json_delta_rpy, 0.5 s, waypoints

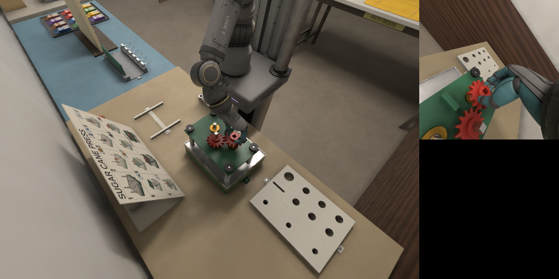R 362 266 219, 0 -1 -100, -9 100 -1, 21, tips 13 21 104, 18 55 106, 4 54 105. Base. Camera 654 456 718, -38 -40 -83, -71 70 -1

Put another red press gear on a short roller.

{"arm": {"position": {"x": -1.2, "y": 0.0, "z": -4.5}, "rotation": {"roll": 0.1, "pitch": 0.3, "yaw": 1.9}, "grip": 0.08, "thumb": {"thumb_x": 1.7, "thumb_y": 17.4, "thumb_z": -5.0}, "index": {"index_x": -0.9, "index_y": -12.5, "index_z": -4.0}, "middle": {"middle_x": -0.2, "middle_y": -4.3, "middle_z": -1.6}}, "base": {"forward": 0.1, "left": -0.6, "turn_left": 0.0}}
